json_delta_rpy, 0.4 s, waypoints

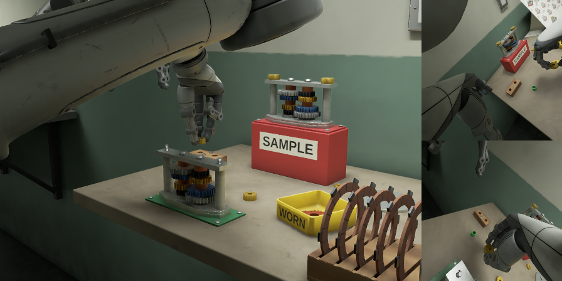R 555 252 111, 0 0 -100, 73 69 0, 18, tips 16 34 133, 26 68 135, 7 68 135, -11 47 60. L 500 480 189, 0 0 -100, -100 0 0, 104, tips 9 10 133, 25 -112 135, 6 -113 135, -11 -113 131. Camera 236 -559 303, 38 90 -23, 92 -39 -1

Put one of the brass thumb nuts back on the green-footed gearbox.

{"right": {"position": {"x": -55.5, "y": -14.9, "z": 20.5}, "rotation": {"roll": 0.2, "pitch": 0.3, "yaw": 14.5}, "grip": 0.03, "thumb": {"thumb_x": 0.6, "thumb_y": 9.3, "thumb_z": -2.3}, "index": {"index_x": -0.8, "index_y": -4.8, "index_z": -1.2}, "middle": {"middle_x": -0.1, "middle_y": -3.8, "middle_z": -1.4}, "ring": {"ring_x": 0.0, "ring_y": -0.6, "ring_z": 0.1}}, "left": {"position": {"x": 0.1, "y": -0.1, "z": 0.0}}}
